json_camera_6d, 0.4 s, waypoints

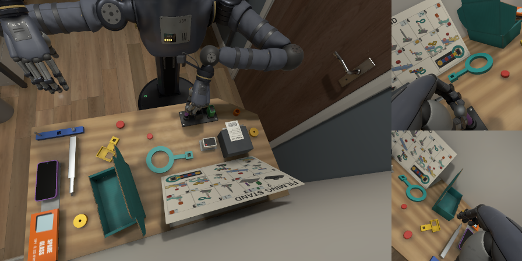R -385 -168 504, -13 36 92, 40 87 -28, 96, tips 15 -12 123, 21 106 124, 4 106 125, -13 107 122, -28 104 102. L -31 -96 762, -39 37 84, -8 -92 37, 15, tips 16 -29 124, 23 -59 125, 7 -59 126, -10 -43 56, -22 -42 51. Base. Camera 784, 12 -36 -92
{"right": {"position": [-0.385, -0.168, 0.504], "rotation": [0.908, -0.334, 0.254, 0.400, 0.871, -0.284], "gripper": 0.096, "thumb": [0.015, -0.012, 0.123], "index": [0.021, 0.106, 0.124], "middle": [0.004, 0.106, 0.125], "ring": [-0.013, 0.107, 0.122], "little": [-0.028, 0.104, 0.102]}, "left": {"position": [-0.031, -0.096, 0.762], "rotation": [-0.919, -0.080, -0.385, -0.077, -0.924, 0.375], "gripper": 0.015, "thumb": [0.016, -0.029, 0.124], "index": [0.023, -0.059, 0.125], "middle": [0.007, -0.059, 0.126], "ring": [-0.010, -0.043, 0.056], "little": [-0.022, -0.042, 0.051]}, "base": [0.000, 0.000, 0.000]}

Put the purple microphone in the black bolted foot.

{"right": {"position": [-0.384, -0.169, 0.504], "rotation": [0.908, -0.334, 0.254, 0.400, 0.871, -0.285], "gripper": 0.096, "thumb": [0.015, -0.012, 0.123], "index": [0.021, 0.106, 0.124], "middle": [0.004, 0.106, 0.125], "ring": [-0.013, 0.107, 0.122], "little": [-0.028, 0.104, 0.102]}, "left": {"position": [-0.032, -0.093, 0.771], "rotation": [-0.918, -0.082, -0.387, -0.076, -0.924, 0.375], "gripper": 0.000, "thumb": [0.018, -0.055, 0.115], "index": [0.021, -0.046, 0.120], "middle": [0.006, -0.046, 0.120], "ring": [-0.010, -0.043, 0.056], "little": [-0.021, -0.041, 0.051]}, "base": [0.000, 0.000, 0.000]}
